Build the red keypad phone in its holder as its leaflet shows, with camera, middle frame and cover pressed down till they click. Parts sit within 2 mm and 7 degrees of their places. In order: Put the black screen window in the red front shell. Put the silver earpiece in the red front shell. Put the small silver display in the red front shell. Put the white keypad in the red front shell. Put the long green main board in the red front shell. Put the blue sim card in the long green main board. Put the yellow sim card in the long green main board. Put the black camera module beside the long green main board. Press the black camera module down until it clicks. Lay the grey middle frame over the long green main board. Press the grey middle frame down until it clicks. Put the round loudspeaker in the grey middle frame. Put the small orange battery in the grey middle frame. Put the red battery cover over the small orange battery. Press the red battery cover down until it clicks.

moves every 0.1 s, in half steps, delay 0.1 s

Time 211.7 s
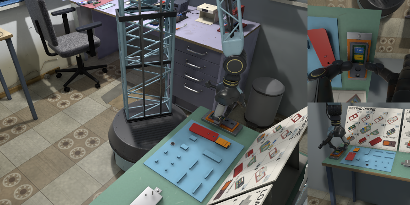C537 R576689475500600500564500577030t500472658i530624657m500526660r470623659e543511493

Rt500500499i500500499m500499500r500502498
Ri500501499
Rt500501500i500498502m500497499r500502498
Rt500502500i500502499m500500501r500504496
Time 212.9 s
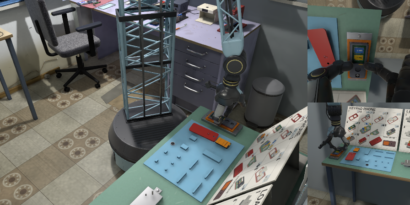C537 R576690475500600500564500577028t500473657i530625657m500524660r470625657e543511493

R498508499
R498510499t500501501
R500512500t500500501
R500514500t500501500i500498502m500498500r500497503
R500516500i500495504r500494505
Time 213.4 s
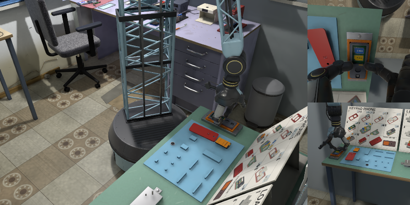C537 R576690475500600500564500577028t500474657i530625657m500525658r470625657e543512493

R499518502i500494505r500493506
R499520502i500495504
R500500500i500493505r500494504
hold
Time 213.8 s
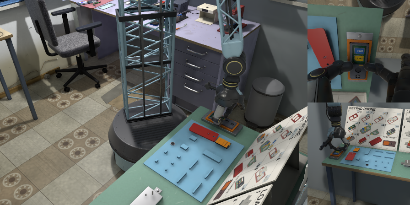C537 R576691475500600499564500577027t500474655i530619662m500524657r470618662e544512493

Ri500494505r500495503
R499502502t500501501i500495503m500499501r500496503
hold
Ri500499500
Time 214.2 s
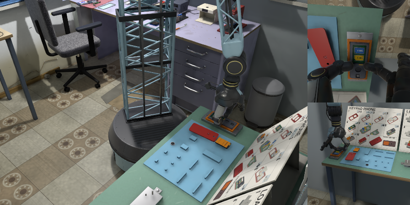C537 R577690475500600500564500577026t500474657i530610668m500523659r470612667e543512493

Ri500501500
R499500502t500500501i500504498r500503498
R499498502t500498501i500509494m500502501r500509493
R499496502t500497501i500512491m500504501r500513490
R499494502r500511491
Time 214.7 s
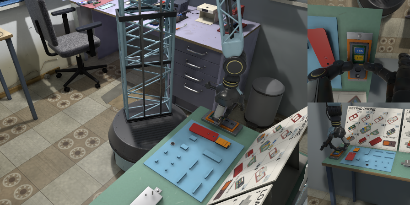C537 R576690475500600500564500577026t500474657i530617664m500523659r470616664e543512493

R500490500i500506495
R500486500
R500490500
hold
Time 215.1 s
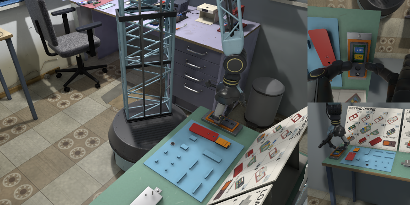C537 R576688475500600500564500577031t500472658i530625657m500526660r470624657e543510493

hold
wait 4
R498488499500498500500
R494478498500496500500t500503500m500499500
R486474492500488500500t500506500m500495500
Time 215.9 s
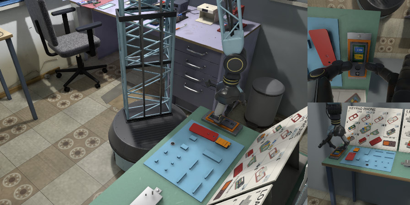C537 R576686475500600500563500578031t500472658i530625657m500526660r470625657e541508493

R475478486500478500500
R458486475500470500500m500495500
R444492468502466501500t500500499i500499501m500498499r500498502
R431498462502466501500t500498500i500499500m500499500r500500501
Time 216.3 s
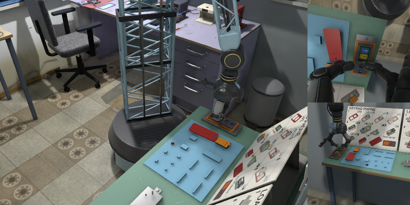C537 R570682471500600500549500587021t500477658i530625657m500521660r470625657e529506490

R426500458501466498500
R423500460499464497500t500500499i500498502m500497500r500497503
R423500460500464500500t500501500i500503497m500499500r500499500
R426500458500466500500i500504496m500499500
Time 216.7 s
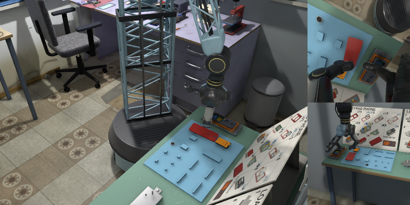C537 R554682463500600500524500597021t500476657i530620661m500520660r470623659e509509486

R424500458500466500500t500502501i500505496m500501501r500503497
R424500458499466497500i500503497
R423500460499466497500t500501500i500505496r500505496
R426502458500464500500i500502498r500505496
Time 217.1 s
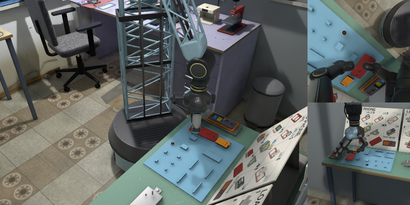C537 R538682454500600500499500600020t500477658i530623658m500520660r470621660e489513486

R432508461500464500500
R443520469500468500500
R456530474500472500500
R473532485499478502500
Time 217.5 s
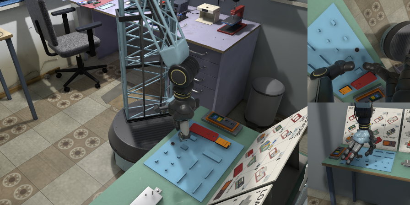C537 R525685447500600501474499596019t500477658i530625657m500520660r470624658e475520486

R488524491499486502500
R494512498
hold
R499500502498500499500
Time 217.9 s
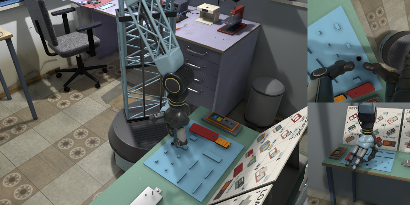C537 R522689445499600501465498594019t500477658i530625657m500520660r470623658e475524486

R502500501
hold
hold
hold
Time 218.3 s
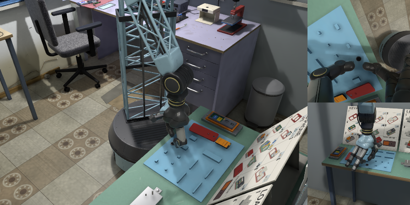C537 R522689445499600500465499594019t500477658i530625657m500520660r470623658e475523486

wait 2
R500510500
R499520502499500502500
R499524502
R500520500
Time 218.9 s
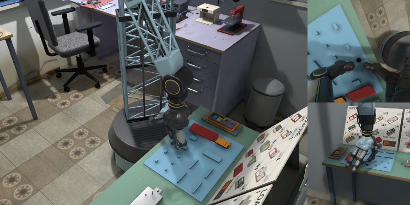C537 R522693445498600500465499594019t500477658i530625657m500520660r470623658e476526485

R500516500
R500512500
hold
R499502502
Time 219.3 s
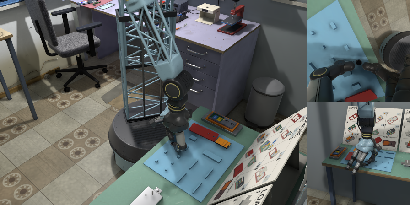C537 R522695445498600500465499594019t500477658i530625657m500520660r470623658e477528485

Rt500502500m500498500r500501499
Rt500505500m500495500
hold
Rt500504500m500495500r500502498
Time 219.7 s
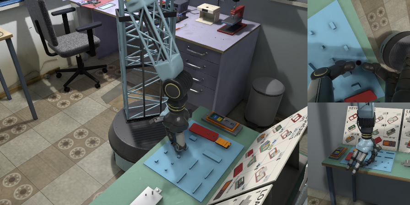C537 R522695445498600500465499594014t500480658i530625657m500518660r470623659e477528485

Rt500504500m500495500
Rt500500501m500498500
Rt500499499i500498502m500498498r500501499
Ri500495504m500498498r500499500
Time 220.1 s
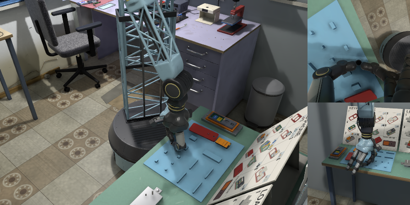C537 R522695445498600500465499594010t500482659i530625657m500515661r470622659e477528485

Rt500502498i500494505m500496498r500499501
Rm500497499r500499500
Ri500496503r500501499
Ri500496503
